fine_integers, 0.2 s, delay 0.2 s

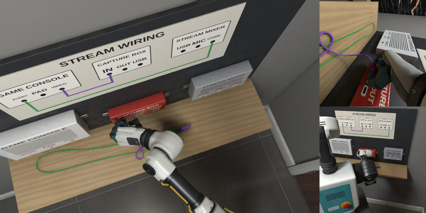R 684 -306 969, 71 -40 -58, 46 88 -4, 16, tips 19 25 107, 18 67 109, 6 45 63, -11 43 56, -22 41 51. Base. Camera 419 -185 2037, 19 -22 -96, -76 -65 0
68364,-30634,96925,5077,21477,-3115,1572,1939,2542,10665,1797,6694,10941,623,4535,6333,-1053,4300,5588,-2209,4149,5052,0,0,0

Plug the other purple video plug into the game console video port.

67396,-30126,98709,5074,21471,-3105,2259,1717,2133,10661,1697,7394,10841,623,4359,7374,-995,4046,6521,-2127,3982,5551,-15,0,-2
